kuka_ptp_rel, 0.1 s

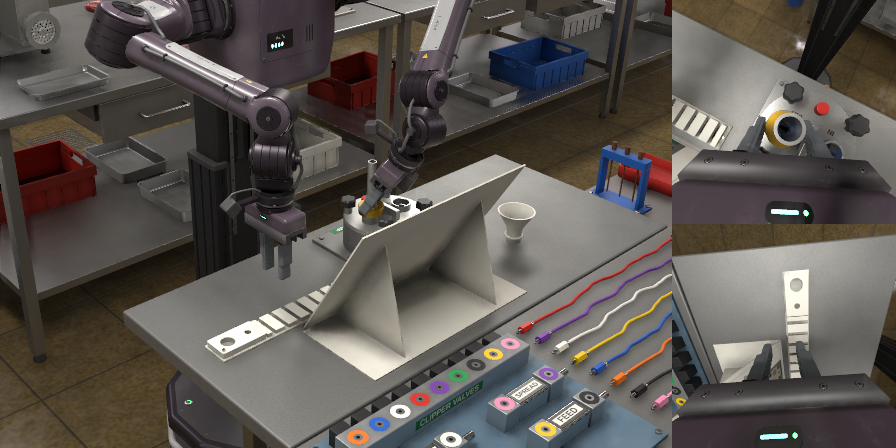R joints 110 55 -127 95 -68 9 38, 495 -333 153, 1 0 -100, -100 -1 -1, 34. L joints 107 10 -134 93 -37 42 -159, 381 5 121, -46 -20 -87, -39 92 -1, 52. Torso joints 834. Base. Camera 1596 -1192 1013, -65 59 -49, 67 75 1

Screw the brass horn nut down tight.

L: PTP_REL {A1 0.09, A2 0.23, A3 0.08, A4 0.37, A5 0.01, A6 -0.49, A7 0.21}
L: GRIP(65.9)
